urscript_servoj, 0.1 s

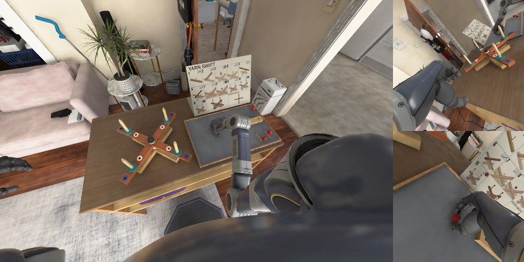R joints -23 7 45 99 15 -73 -33, 466 -267 27, -1 0 -100, 99 17 0, 22, tips 15 26 125, 24 63 125, 6 64 126, -10 40 66, -22 39 60. L joints 97 64 -63 73 117 -94 -75, 382 473 244, 26 -31 -91, -58 70 -41, 56, tips 15 -11 125, 21 -82 126, 4 -82 125, -13 -83 122, -27 -84 109. Torso joints 673. Base. Head -19 56. Camera 100 -21 670, 53 -18 -83, -32 -95 0
servoj([-0.3939, 0.1180, 0.7796, 1.7362, 0.2632, -1.2767, -0.5798]) # right
rq_move(197) # right
set_thumb([0.015, 0.026, 0.125]) # right
set_index([0.024, 0.063, 0.125]) # right
set_middle([0.006, 0.064, 0.126]) # right
set_ring([-0.010, 0.040, 0.066]) # right
set_little([-0.022, 0.039, 0.060]) # right
servoj([1.6982, 1.1100, -1.0961, 1.2655, 2.0374, -1.6363, -1.3154]) # left
rq_move(106) # left
set_thumb([0.015, -0.011, 0.125]) # left
set_index([0.021, -0.082, 0.126]) # left
set_middle([0.004, -0.082, 0.125]) # left
set_ring([-0.013, -0.083, 0.122]) # left
set_little([-0.027, -0.084, 0.109]) # left
set_torso([0.673])
set_base([0.000, 0.000, 0.0000])
set_head([-0.3285, 0.9757])

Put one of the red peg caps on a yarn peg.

servoj([-0.3923, 0.1224, 0.7797, 1.7366, 0.2607, -1.2810, -0.5807]) # right
rq_move(244) # right
set_thumb([0.016, 0.039, 0.122]) # right
set_index([0.023, 0.060, 0.124]) # right
set_middle([0.006, 0.058, 0.124]) # right
set_ring([-0.010, 0.040, 0.063]) # right
set_little([-0.021, 0.039, 0.057]) # right
set_index([0.021, -0.083, 0.126]) # left
set_base([0.000, 0.000, 0.0002])
set_head([-0.3272, 0.9747])
